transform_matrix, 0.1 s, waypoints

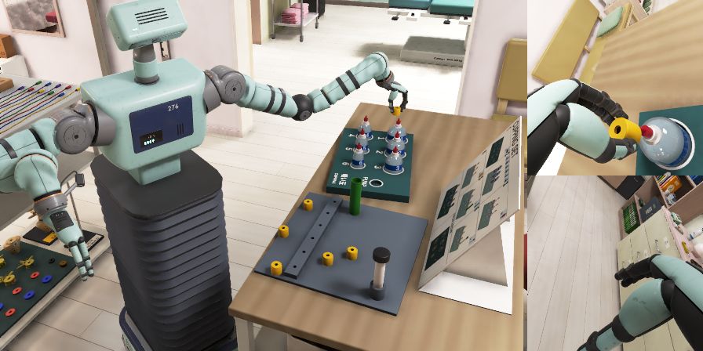R 428 -365 232, 0 0 -100, 100 0 0, 81, tips 13 -10 103, 18 89 104, 3 90 105. L 235 831 147, 2 -1 -100, -23 -97 0, 21, tips 13 -21 105, 20 -54 106, 5 -55 105. Base. Camera 1306 -507 925, -69 48 -53, 59 81 -3
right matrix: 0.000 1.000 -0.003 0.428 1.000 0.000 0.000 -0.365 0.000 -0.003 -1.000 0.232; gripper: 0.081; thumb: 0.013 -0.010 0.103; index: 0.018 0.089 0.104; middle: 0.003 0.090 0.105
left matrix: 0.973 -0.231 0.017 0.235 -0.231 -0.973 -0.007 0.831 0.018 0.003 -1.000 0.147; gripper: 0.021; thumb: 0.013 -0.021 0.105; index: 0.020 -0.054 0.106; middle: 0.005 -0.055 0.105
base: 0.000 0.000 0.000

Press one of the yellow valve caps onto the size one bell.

right matrix: 0.000 1.000 -0.003 0.428 1.000 0.000 0.002 -0.365 0.002 -0.003 -1.000 0.232
left matrix: 0.973 -0.232 0.017 0.235 -0.232 -0.973 -0.007 0.832 0.018 0.003 -1.000 0.147; gripper: 0.006; thumb: 0.015 -0.035 0.101; index: 0.019 -0.046 0.104; middle: 0.005 -0.049 0.103
